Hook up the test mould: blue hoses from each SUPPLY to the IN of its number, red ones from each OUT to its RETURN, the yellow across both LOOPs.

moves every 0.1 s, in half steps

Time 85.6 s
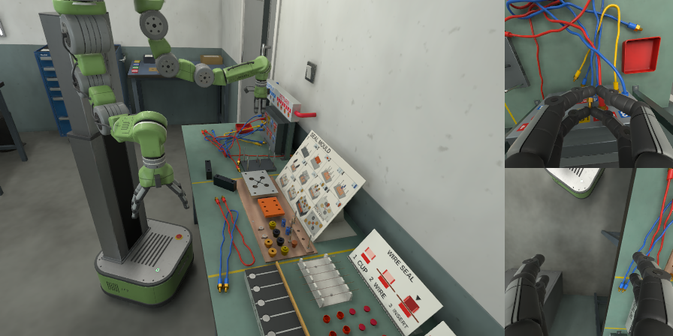C531 R444646420500600500593500536126t518426647i518574647m482574647r482426647e394601475 L522645632501600500489500599000t519517645i518502644m482496645r482510645e449593606

L495428550500482502500t500497498i500502498m500505497r500495498
L495430550500482502500t500500501i500494503m500501502r500499502
L495438544500484500500m500500502r500499502
L496454532500488500500t500501502i500494503r500499502
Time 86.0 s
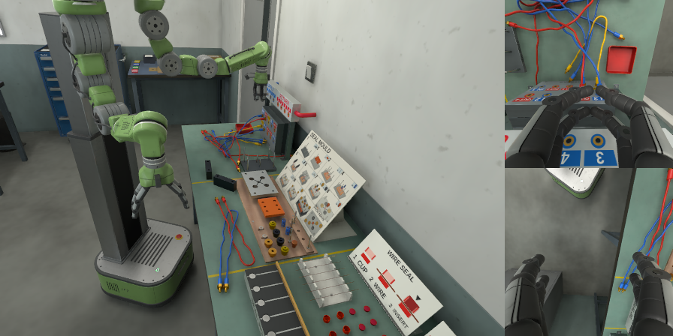C531 R445646420500600500593500536126t518426647i518574647m482574647r482426647e394601475 L521630642501600500476500597004t519517646i518497646m482495646r482510646e452584612

L495470520500492500500t499498501r500495500
L497482510t499496500r500494500
L498494502t500496500
Lt500495500i500501500
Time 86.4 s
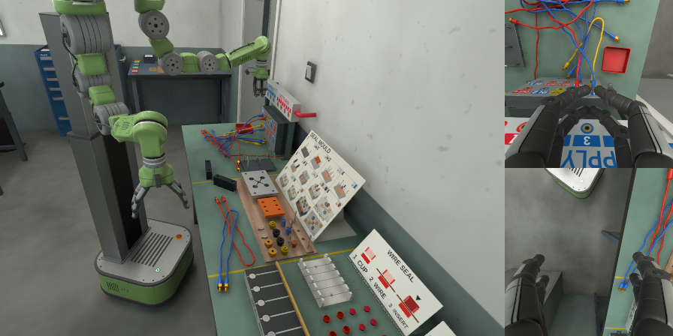C531 R444646420500600500593500536126t518426647i518574647m482574647r482426647e394601475 L521626645501600500472500596004t518515647i518495646m482494647r482508648e453581613

Lt500495500
L496502498t500499500i500493500m500494499r500505499
L497512488502504500500t500506500i500487500m500489499r500511499
Re502498498 L496524476506510500500t500509500i500486500m500488499r500512499e497530482
